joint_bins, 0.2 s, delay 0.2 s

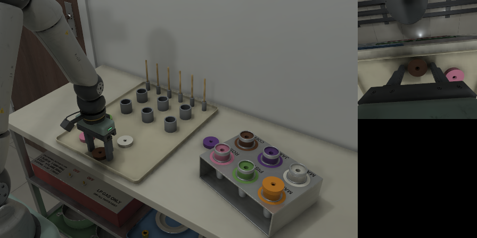R joints -10 23 2 131 -2 26 14, 404 74 18, -1 0 -100, 0 100 0, 66. Torso joints 507. Base. Camera -154 -628 735, 66 49 -57, 58 -81 -2

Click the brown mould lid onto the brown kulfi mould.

128 128 128 128 128 128 128 41 128 128 128 128
